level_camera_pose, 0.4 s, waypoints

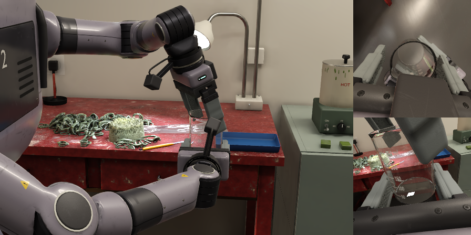R 65 348 1002, 10 1 99, 99 0 -10, 68. L 65 289 1002, 32 93 15, 42 1 -91, 90. Camera 487, 0 27 96, 100 -1 0
R516587500510501599599500490068 L516572501532593515542501409090

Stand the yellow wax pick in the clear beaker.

R516587500510500599599500490059 L511557506533592519542503410050
